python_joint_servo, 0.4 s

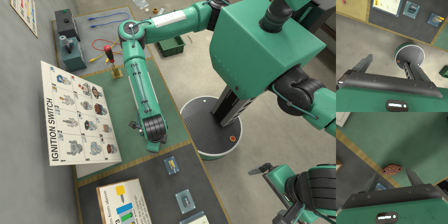R joints 92 5 -99 84 93 -82 120, 562 93 40, 0 0 -100, -65 -76 0, 80. L joints 9 105 14 126 116 -98 39, 372 422 255, 0 0 -100, 0 -100 0, 110. Torso joints 581. Base. Camera 631 279 765, -24 -37 -90, -87 49 3
right.servo_j([1.610, 0.084, -1.726, 1.474, 1.622, -1.424, 2.087])
right.gripper.move(0.080)
left.servo_j([0.154, 1.836, 0.236, 2.203, 2.018, -1.719, 0.678])
left.gripper.move(0.110)
torso.move(0.581)
base.move(0.000, 0.000, 0.000)

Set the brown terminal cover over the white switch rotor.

right.servo_j([1.598, 0.083, -1.732, 1.469, 1.611, -1.416, 2.084])
